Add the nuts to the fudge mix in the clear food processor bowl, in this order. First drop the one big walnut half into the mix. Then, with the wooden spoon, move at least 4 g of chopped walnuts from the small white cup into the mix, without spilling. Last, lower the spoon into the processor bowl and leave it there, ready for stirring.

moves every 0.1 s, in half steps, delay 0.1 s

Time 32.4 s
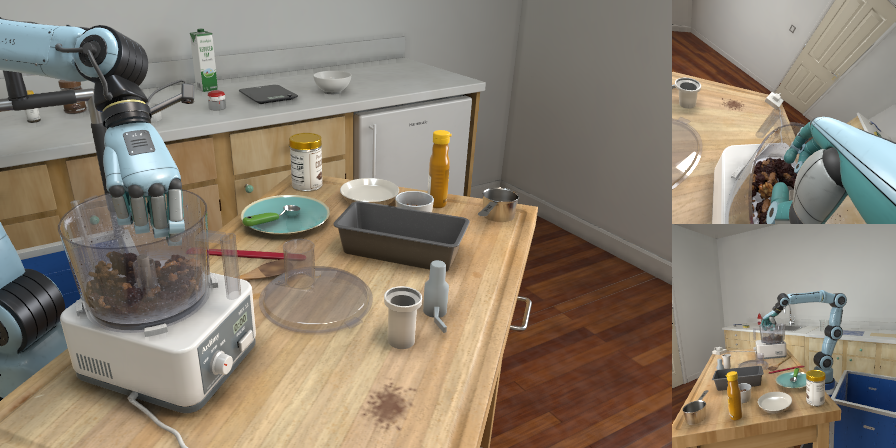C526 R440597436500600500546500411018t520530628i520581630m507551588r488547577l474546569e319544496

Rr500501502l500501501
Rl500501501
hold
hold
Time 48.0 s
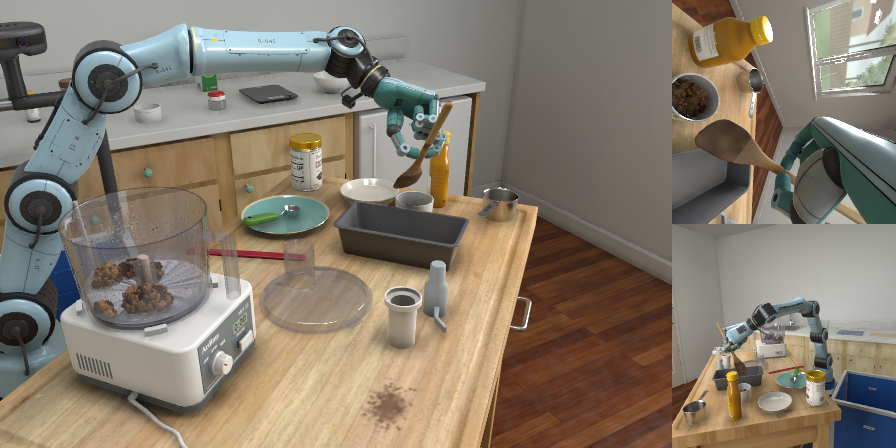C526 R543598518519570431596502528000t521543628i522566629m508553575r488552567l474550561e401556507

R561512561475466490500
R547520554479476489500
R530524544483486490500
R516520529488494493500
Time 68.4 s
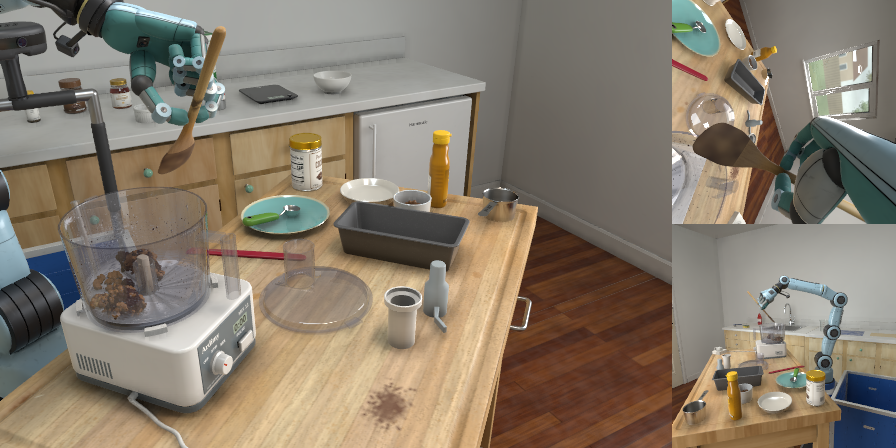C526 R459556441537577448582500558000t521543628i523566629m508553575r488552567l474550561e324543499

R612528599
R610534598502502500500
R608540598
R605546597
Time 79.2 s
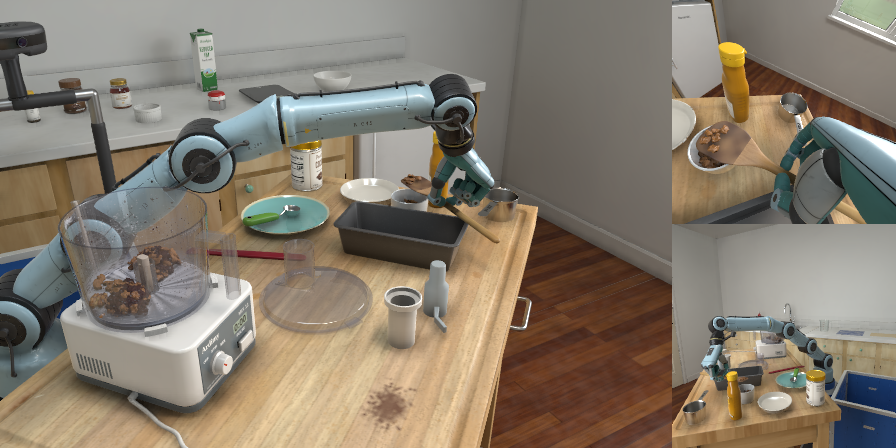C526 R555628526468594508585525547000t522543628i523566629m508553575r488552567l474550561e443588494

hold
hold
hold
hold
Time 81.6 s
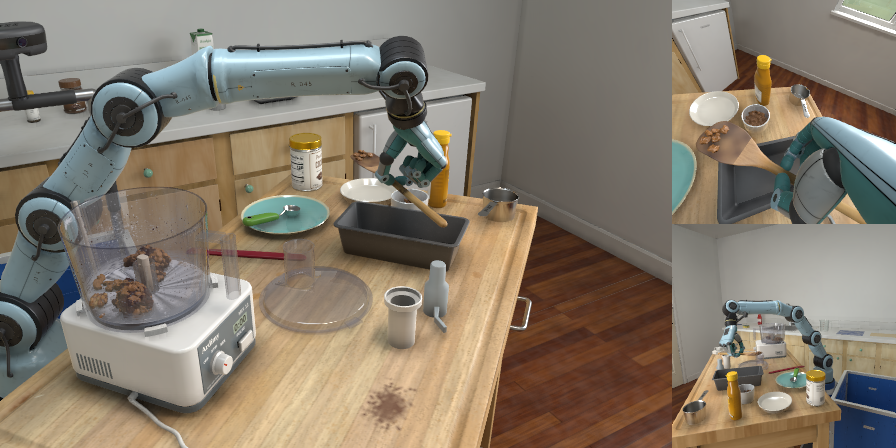C526 R522607506461591509582530548000t522543628i523566629m508553575r488552567l474550561e414561485

R411432403500498502500
R414434400
R417436395
R421438394
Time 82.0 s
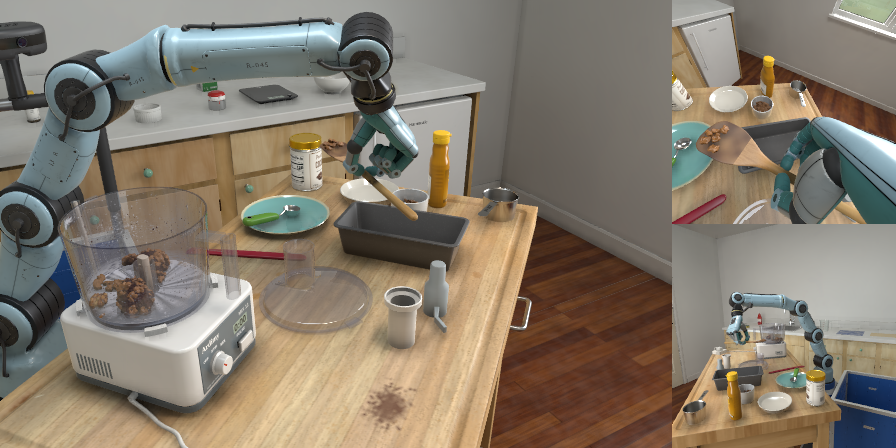C526 R508596490460591510582530549000t522543628i523566629m508553575r488552567l474550561e402554480

R424440389
R427440386
R429444384
R427448385
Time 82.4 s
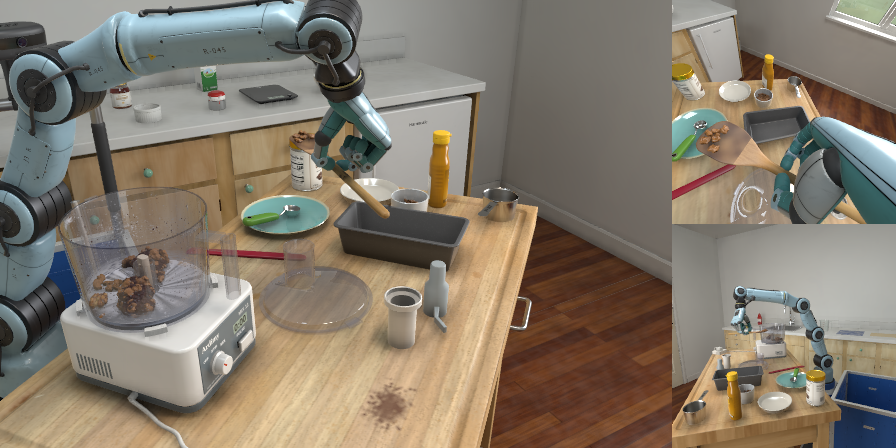C526 R496587472460591510582530549000t522543628i523566629m508553575r488552567l474550561e393551475

R425456383
R420462382498500500500
R416470383
R412478384496500499500
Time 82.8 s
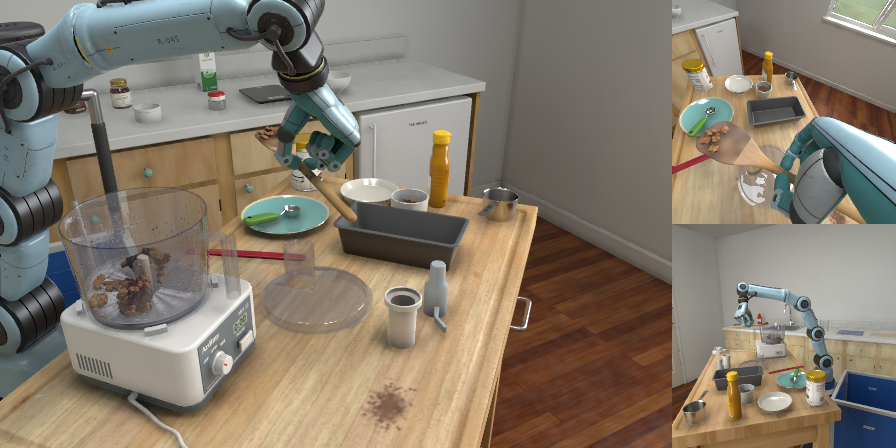C526 R485581456461591510582530549000t522543628i523566629m508553575r488552567l474550561e388549471

R409488387
R405494388494498500500
R404502391494498500500
R402504391493498498500
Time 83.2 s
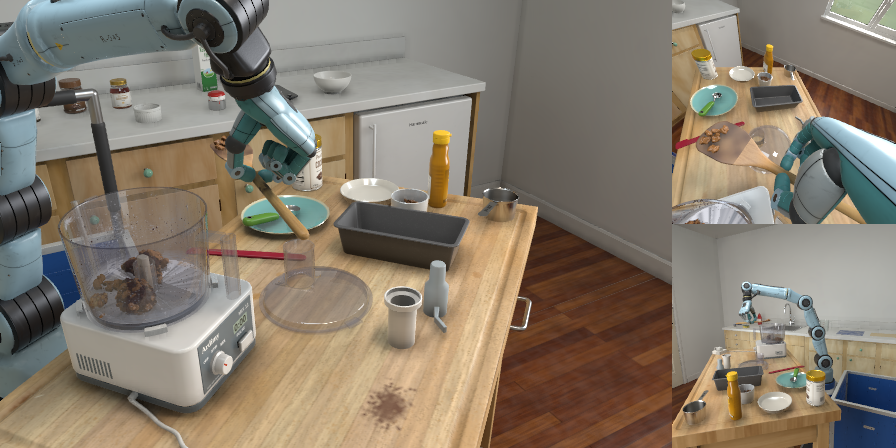C526 R470579439461592508582530548000t522543628i523566629m508553575r488552567l474550561e379547468

R402506391493500498500
R402506391493500498500
R403508395489500497500
R407510404484500494500
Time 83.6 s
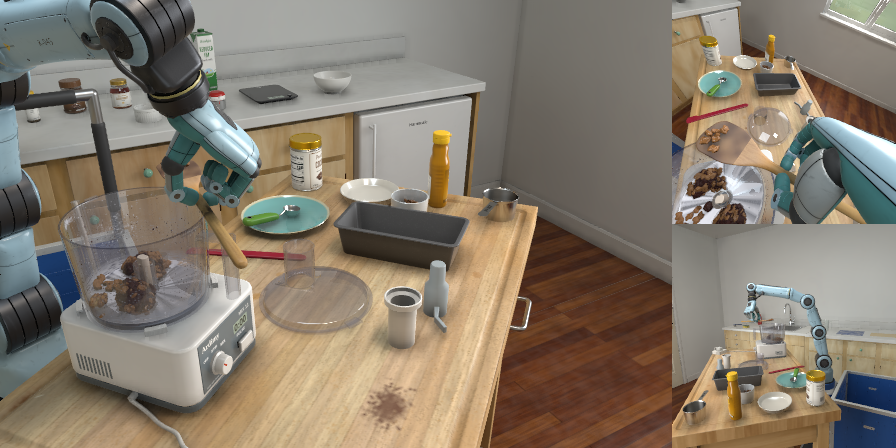C526 R452580419464593505583530547000t522543628i523566629m508553575r488552567l474550561e369545467

R426510430477500489500
R451510461469498485500
R472506489463498483500
R483500506460498481500
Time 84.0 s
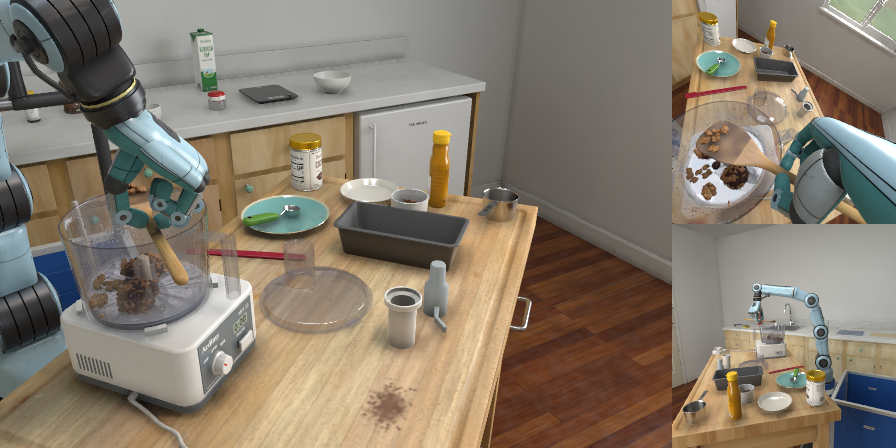C526 R442582410470595492585531543000t522543628i523566629m508553575r488552567l474550561e360542473

R487494516460500481500
R489490521462500479500
R489488521462500479500
R488486524462498479500
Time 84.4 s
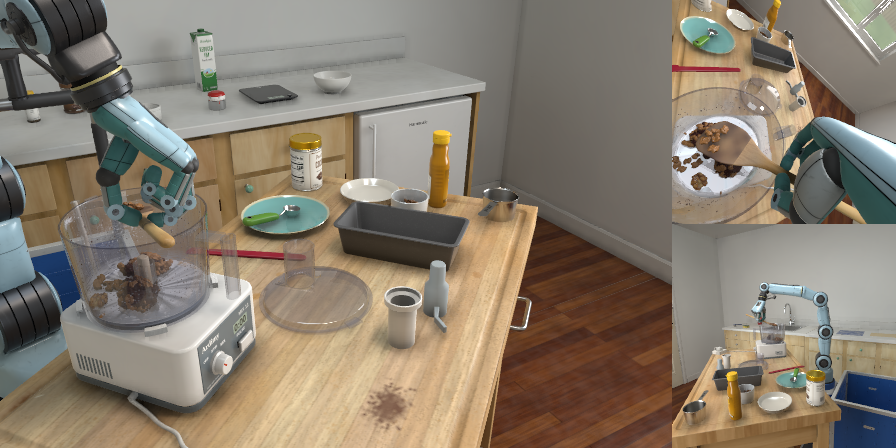C526 R441581412480594471588530536000t522543628i523566629m508553575r488552567l474550561e349541485

R486484526462498479500
R483482531459500477500
R480478536459500476500
R479476538457500476500
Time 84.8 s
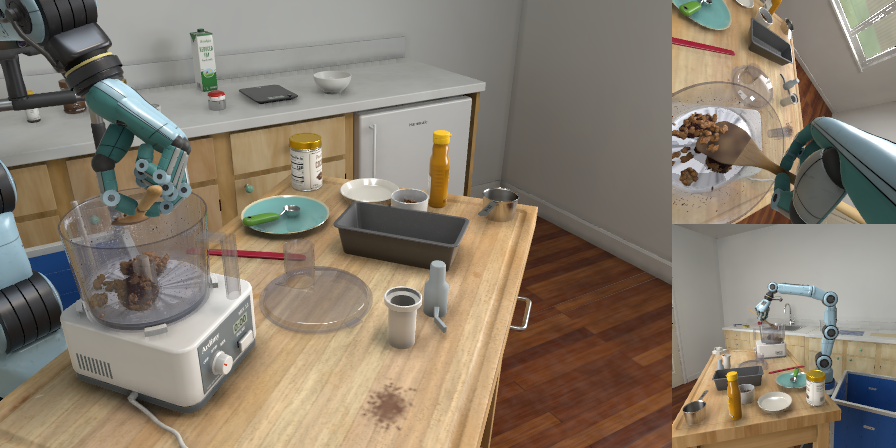C526 R439579415489588453591528531000t522543628i523566629m508553575r488552567l474550561e339541493

R479476538459500477500
R480478536462498479500
R484482533466498480500
R487484528471498483500
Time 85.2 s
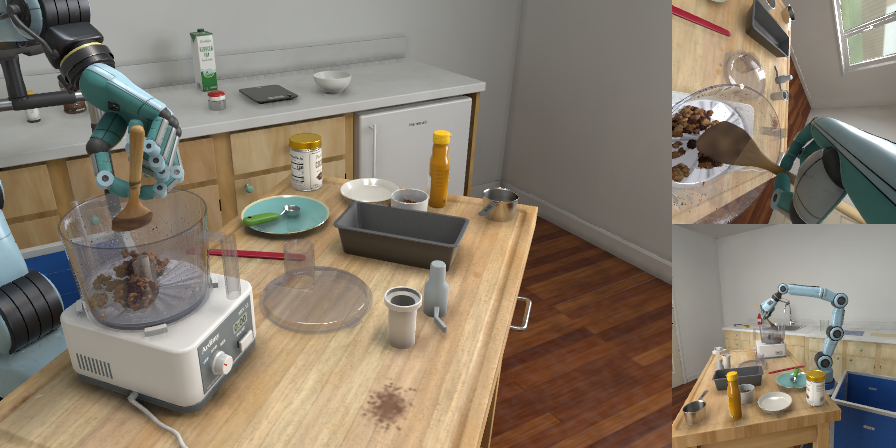C526 R437575420499576435594523525000t522543628i523566629m508553575r488552567l474550561e322544502

R489488521476500488500
R492490517483500490500e454506508
hold
hold
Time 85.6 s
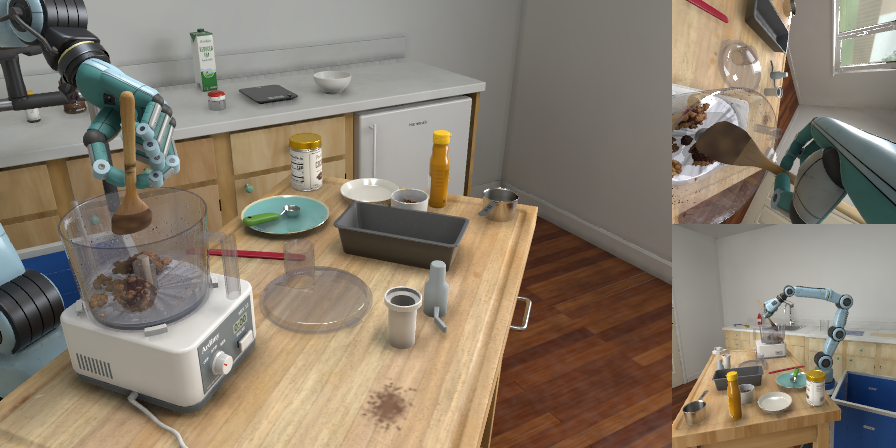C526 R435572423504567425596519522000t522543628i523566629m508553575r488552567l474550561e312547505

hold
hold
hold
hold
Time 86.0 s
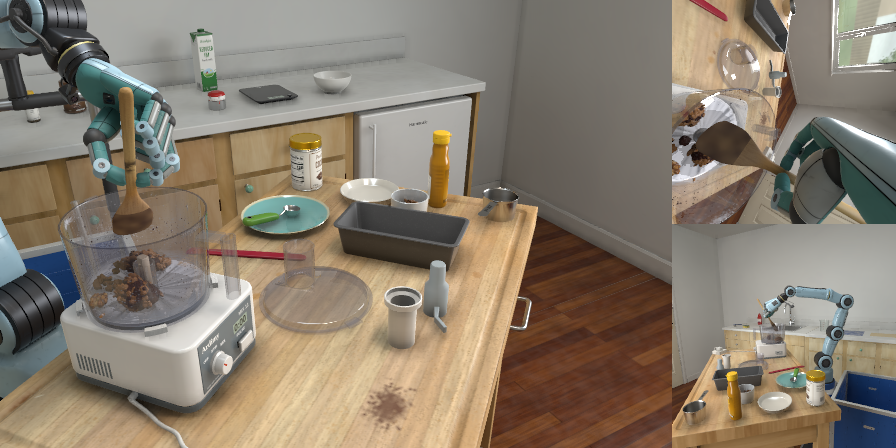C526 R435572424505566425596519522000t522543628i523566629m508553575r488552567l474550561e310547505

hold
hold
hold
hold
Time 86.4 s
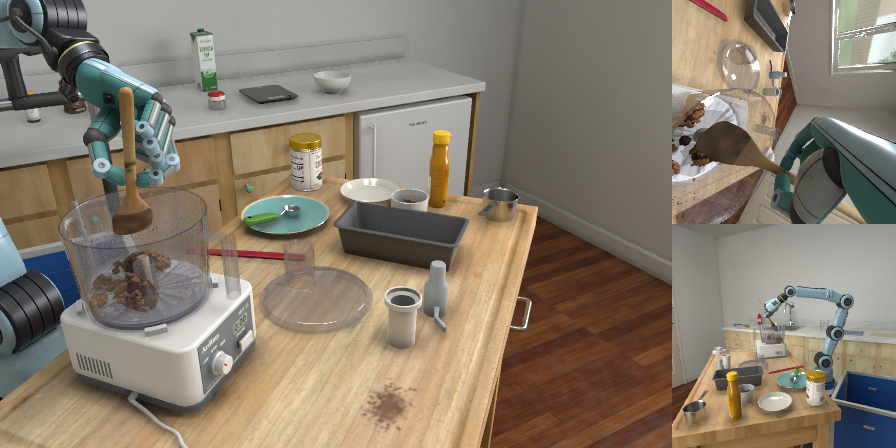C526 R435572424505566425596519522000t522543628i523566629m508553575r488552567l474550561e310547505

hold
hold
R501476498502498501500
R505450495509496502500
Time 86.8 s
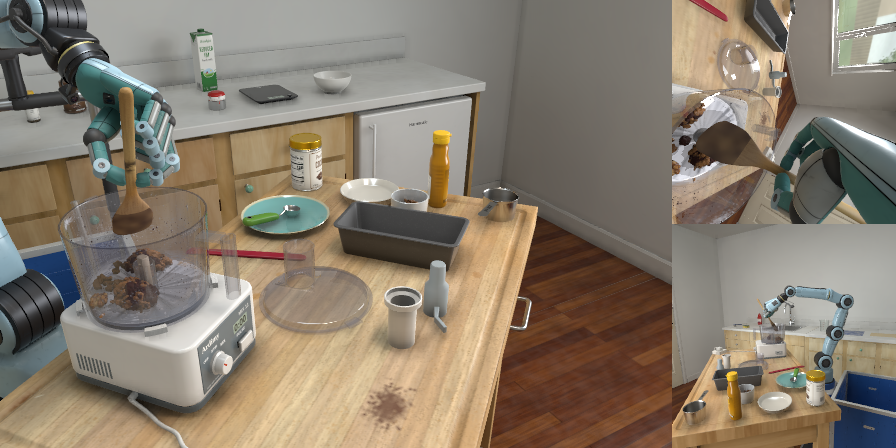C526 R435571424505566425596519523000t522543628i523566629m508553575r488552567l474550561e310547505

R515418494516494504500
R530400503520494505500
R559414528518496506500
R580442556516496506500
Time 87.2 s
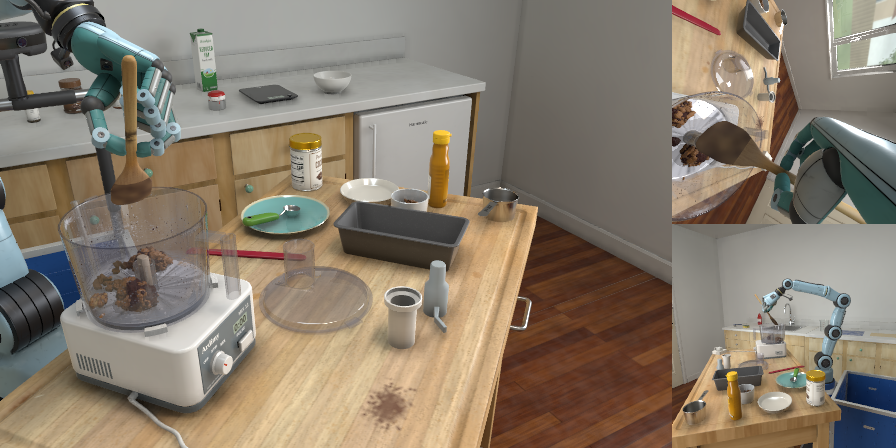C526 R438560424505572431595519527000t522543628i523566629m508553575r488552567l474550561e317545504

R599476578512498505500
R606494590507500504500
R607506594505500503500
R607514596504500501500
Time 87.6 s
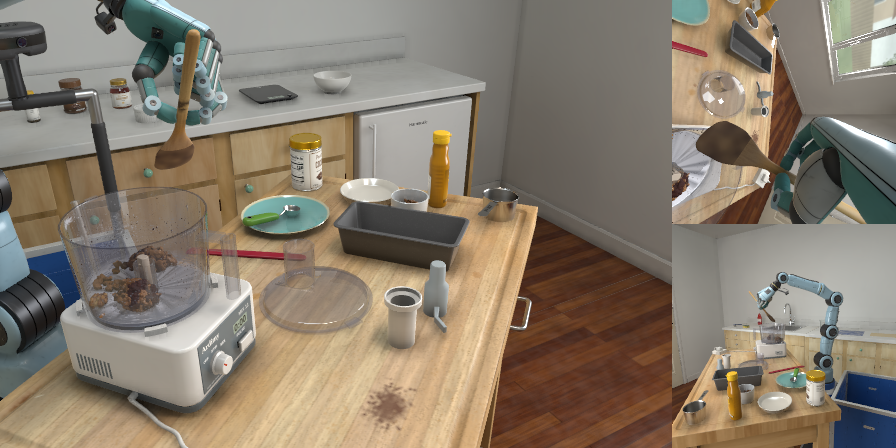C526 R453555435503576435594520529000t522543628i523566629m508553575r488552567l474550561e327542494

R605522597504500501500
R605530597
R603536595
R601542594
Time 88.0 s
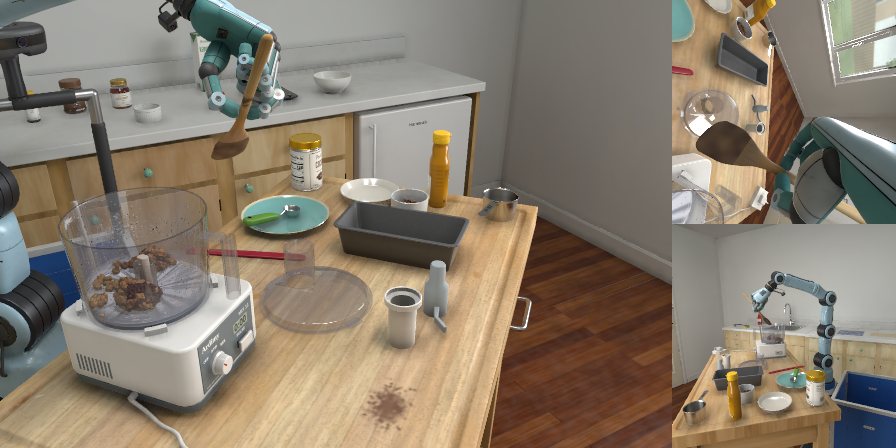C526 R471559451502577437594521528000t522543628i523566629m508553575r488552567l474550561e339540488

R599546594
R596554593
R596558593500500498500
R594562593
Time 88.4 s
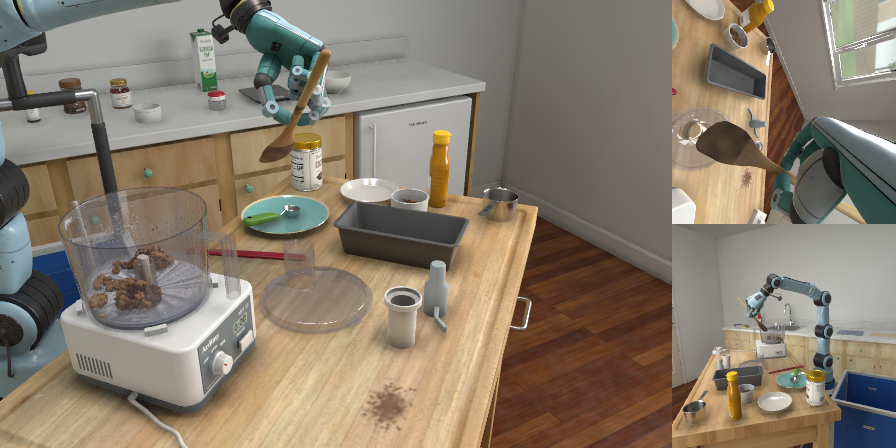C526 R487566465502577437594520528000t522543628i523566629m508553575r488552567l474550561e352540487

R594562593
R592562592500500498500
R592560592498500499500
R592558594497500497500
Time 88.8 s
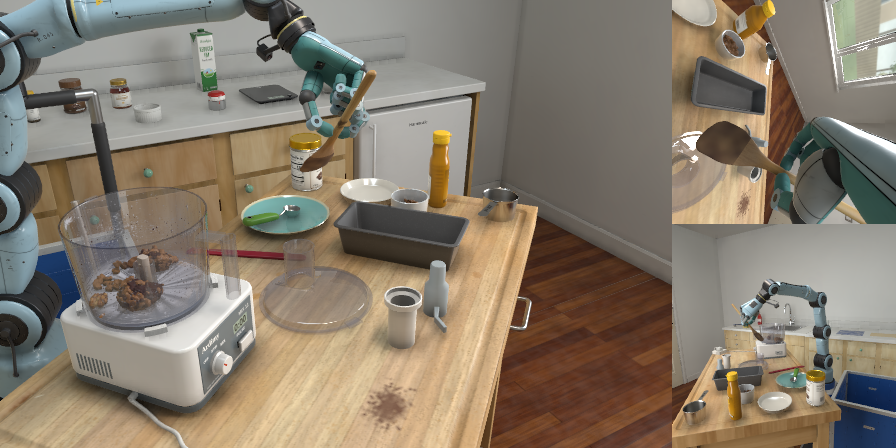C526 R502576480502577436594520528000t522543628i523566629m508553575r488552567l474550561e366542490

R593556596495500497500
R593554598495500495500
R594550600495500495500
R594546602493500496500
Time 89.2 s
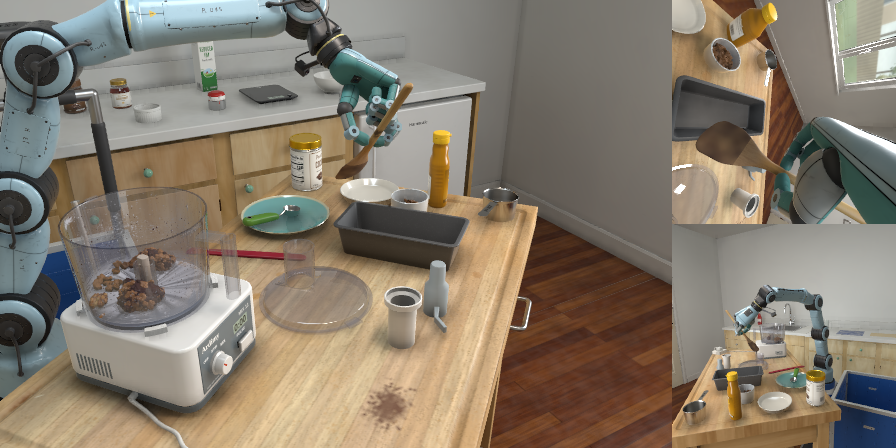C526 R519586497503575434594520527000t522543628i523566629m508553575r488552567l474550561e386548497

R592544602492500494500
R593542604490498494500
R591538605490498492500
R591538605488498493500
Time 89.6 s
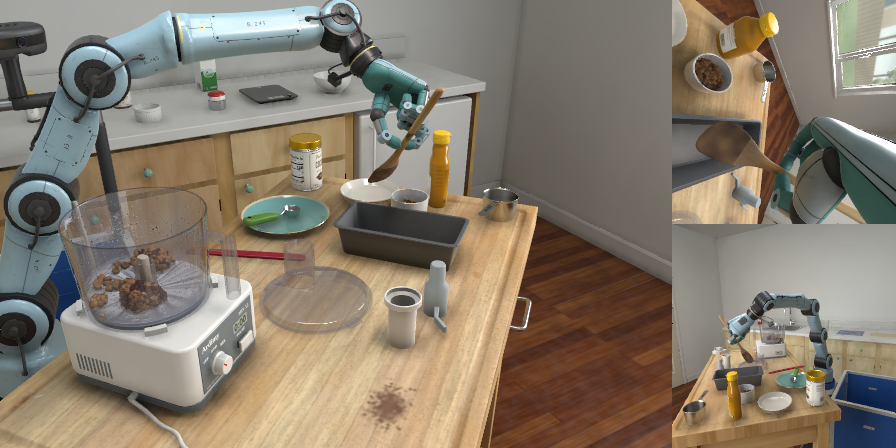C526 R533592511505572431595519526000t522543628i523566629m508553575r488552567l474550561e398553504

R584540602485500491500
R574544597485500491500
R555542577485500491500
R537536557488500493500
